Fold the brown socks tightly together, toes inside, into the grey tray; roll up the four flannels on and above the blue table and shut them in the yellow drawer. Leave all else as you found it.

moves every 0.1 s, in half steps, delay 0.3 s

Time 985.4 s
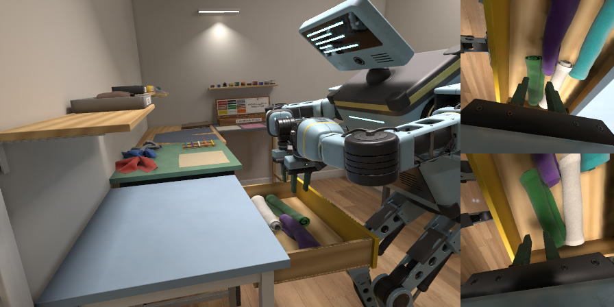C515 R555599501506600493402504480025e550541583 L555594465498598519402501480039e570540378

R535496470504500499500 L507476436500500502506
R534500472504500501500 L507478436
R534502474504500501500 L507480434498500500506
R536502475504500501500 L509482435
R536502473504500503500 L509482435500500500505
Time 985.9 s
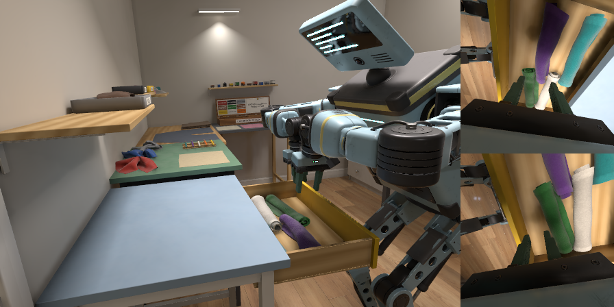C515 R563598494506600496402505480028e545542574 L557588449496598519402500480050e577536365

R536504475504500503500 L507482436e551484451
R536504475 L507484436500500500506
R535504477502500500500 L507486434
R535504479504500501503 L508486432498500500506
R534506482504498501500 L508486432
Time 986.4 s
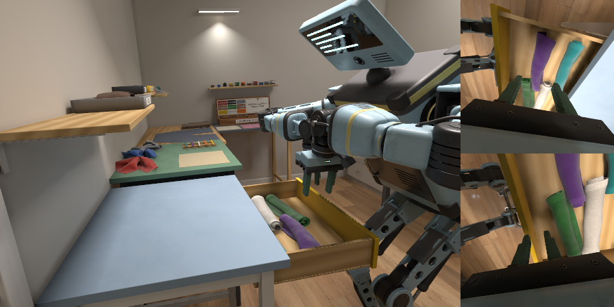C515 R573599487504600500402504480028e540544560 L559583431496598519402500480067e590533351

R532506484504498503500e493502452 L507488434500500500506
R529506488504500503500e495502456 L509488435
R526508491502500502500e497504467 L510490433500500500509
R524514493497500504500e501512476 L509492435
R522518492495500505500 L509492435498500500509
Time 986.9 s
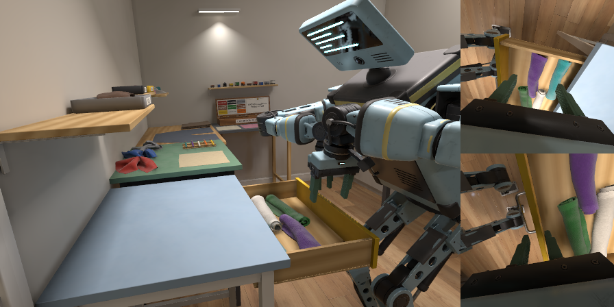C515 R583600482502600504402503479031e538547544 L561579411496598519402500480079e609532338

R522528492495500505500 L510492433
R520534494493500507500 L510494433500500500509
R517538495493500507500 L512494433
R515540495495500505500 L511496435498500500504
R511534496495500505500 L508498449
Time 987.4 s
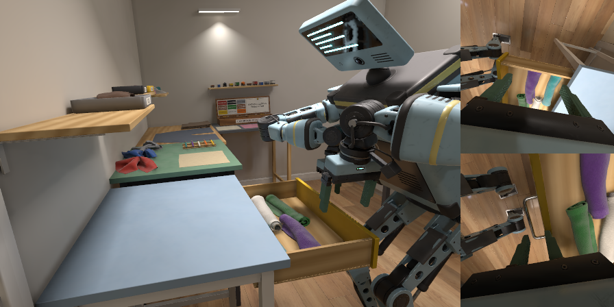C515 R589607480498600499402497480031e539552538 L564576393496598519402500480106e625531333

R507524497 L508498463
R504512501498500502500 L504498480
R502504500
hold
hold
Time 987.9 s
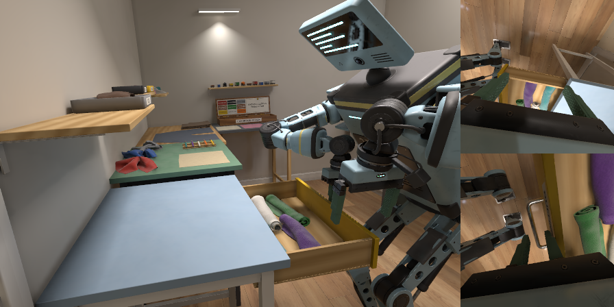C515 R592614479494600496402493480031e540558536 L566576381496598518402500480110e634531331

hold
R500508500
R500516500
R500522500498500502500
R502528500496500501500
R502532498
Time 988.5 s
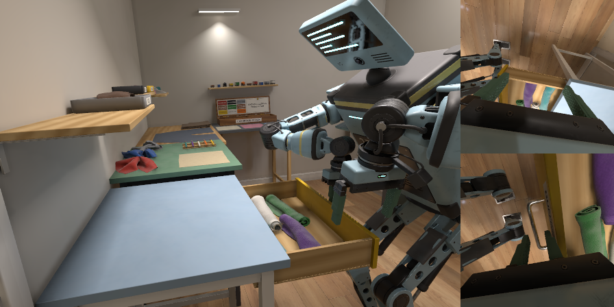C515 R592616479494600495402493480031e540559537 L566576381496598518402500480110e634531331

R500532498496498501497
R500532498496498501497
R502530498496500501500
R502524498494500501497e504510509
R502520500494500501500e502506509
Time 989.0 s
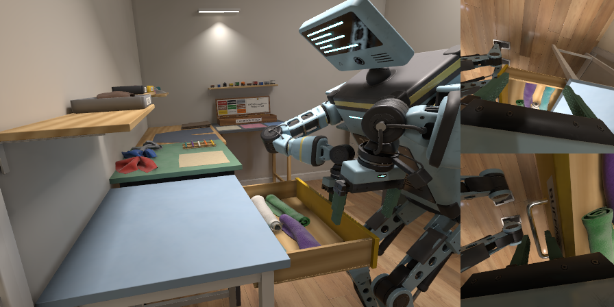C515 R592624479493599492403491479028e542563539 L566576381496598518402500480110e634531331

R500510500496500501500
hold
hold
R500500500500500500493
hold
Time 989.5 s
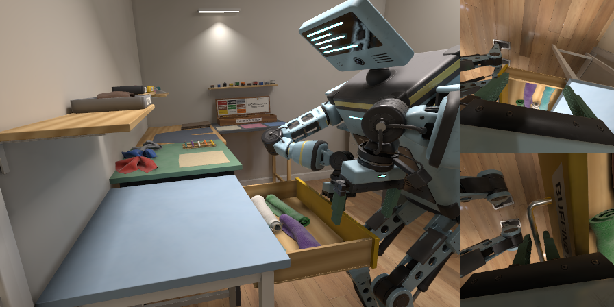C515 R593629479492599488403490480025e543566541 L566576381496598518402500480110e634531331

R500500500500500500492
hold
hold
R502500500500500500496
hold
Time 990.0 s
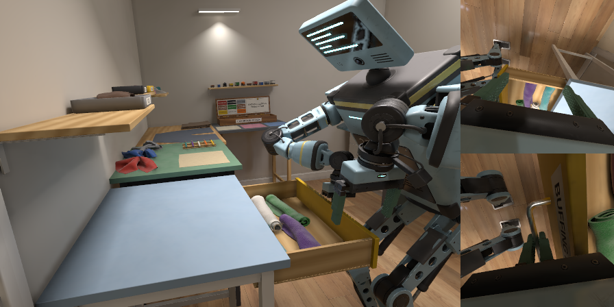C515 R592629478492599488403489480010e543566541 L566576381496598518402500480110e634531331

hold
R502500500500502500504
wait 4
R498500500
R491500496
R481500494500502502500
R467500491499502506500
R460500488498504508500
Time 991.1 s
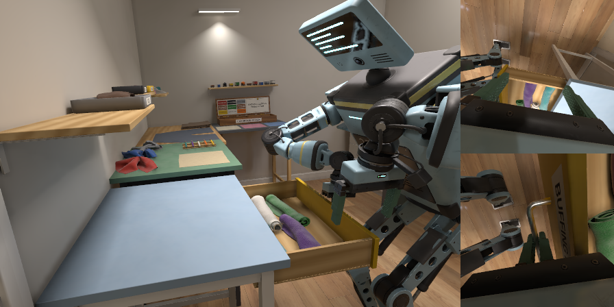C515 R592629478492599488403489479010e543566541 L566576381496598518402500480110e634531331

R456500487498504508500
R456500487496502507500
R458500487496502509500
R457500489498502510500
R457500489498504510500
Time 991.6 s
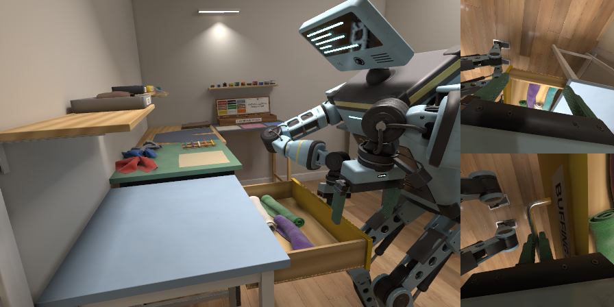C515 R586629477489599488403487479010e542563543 L566575381496598518402499480110e634531331

R455500489498504510500
R455500489498502508500
R457500489498502508500
R457500489498502510500
R457498489498504510500
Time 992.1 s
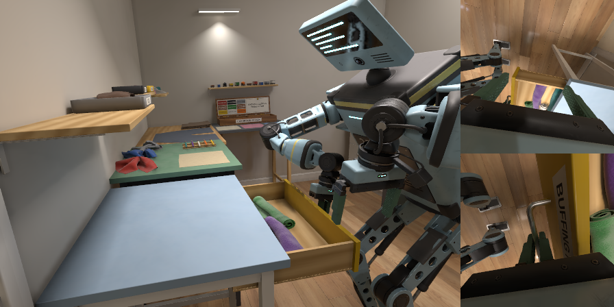C515 R577629475483598486404480479010e541560545 L566575381496598518402499480110e634531331

R457498489496504507500
R455498489496502507500
R457498489498502508500
R457498489498502510500
R457498489498502510500
